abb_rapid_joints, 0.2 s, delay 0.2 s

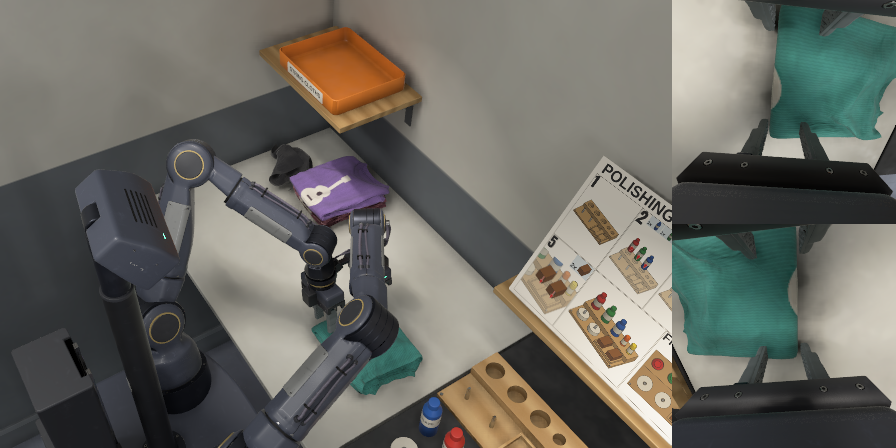R joints -19 66 34 58 -53 89 -125, 535 60 48, 0 -16 -99, 0 99 -16, 47. L joints 6 32 36 108 -35 56 49, 410 64 48, 0 -15 -99, 0 -99 15, 45. Torso joints 400. Base. Camera -163 -773 1404, 40 57 -72, 83 -55 3
T_ROB_R: MoveAbsJ [-19.0,65.6,34.2,57.7,-52.6,88.7,-125.2], vmax, fine, tool0;
T_ROB_R: g_MoveTo 47.1;
T_ROB_L: MoveAbsJ [6.1,32.2,36.1,108.3,-35.2,55.6,49.3], vmax, fine, tool0;
T_ROB_L: g_MoveTo 44.6;
Set_torso [400.1];
Set_base [0.0,0.0,0.0];

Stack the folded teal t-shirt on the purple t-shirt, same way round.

T_ROB_R: MoveAbsJ [-18.3,67.0,33.4,59.2,-53.2,86.0,-124.3], vmax, fine, tool0;
T_ROB_L: MoveAbsJ [5.7,34.4,34.0,109.7,-37.6,52.1,50.4], vmax, fine, tool0;
